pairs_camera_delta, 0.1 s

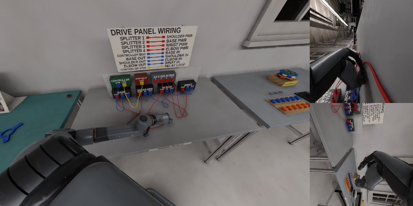R 577 136 312, 68 20 70, -33 -78 54, 17, tips 16 23 123, 26 69 125, 6 44 75, -13 40 67. L 75 106 742, 24 -8 97, -97 6 24, 0, tips 17 -35 107, 25 -59 108, 6 -44 67, -13 -40 59. Base. Head 30 44. Camera 598, 0 -72 -69

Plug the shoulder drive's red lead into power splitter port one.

R: position x=+0 y=-1 z=+1 grip=+1 thumb thumb_x=+0 thumb_y=+0 thumb_z=+0 index index_x=+0 index_y=+0 index_z=+0 middle middle_x=+0 middle_y=+0 middle_z=+0 ring ring_x=+0 ring_y=+0 ring_z=+0 | L: position x=+0 y=+2 z=+2 rotation rx=+0.0 ry=-0.1 rz=+0.2 grip=-1 thumb thumb_x=+2 thumb_y=-8 thumb_z=-3 index index_x=-1 index_y=+9 index_z=-4 middle middle_x=+0 middle_y=+0 middle_z=-2 ring ring_x=+0 ring_y=-1 ring_z=-1 | base forward=+0 left=+0 turn_left=+0.0 | head pan=-0.1 tilt=+0.0
